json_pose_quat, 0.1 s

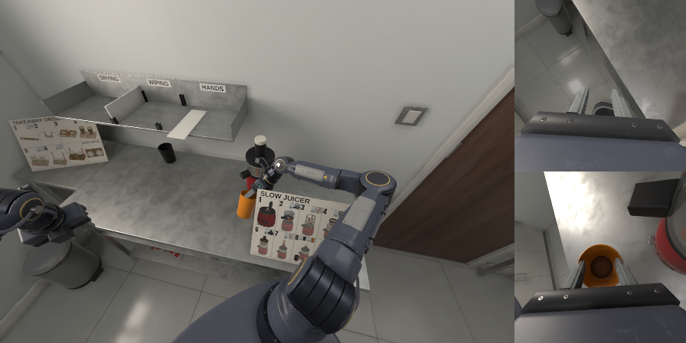R 510 -253 920, 23 60 -76, 46 -76 -46, 55. L 508 290 1092, 31 6 -95, 20 -98 0, 42. Base. Head -29 46. Camera 44 -39 1602, 61 -33 -72, -48 -88 0
{"right": {"position": [0.510, -0.253, 0.920], "rotation": [0.290, -0.919, -0.192, -0.186], "gripper": 0.055}, "left": {"position": [0.508, 0.290, 1.092], "rotation": [0.014, -0.982, -0.097, -0.161], "gripper": 0.042}, "base": [0.000, 0.000, 0.000], "head": [-0.499, 0.801]}

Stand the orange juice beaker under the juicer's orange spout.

{"right": {"position": [0.482, -0.293, 0.920], "rotation": [0.271, -0.927, -0.184, -0.183], "gripper": 0.064}}
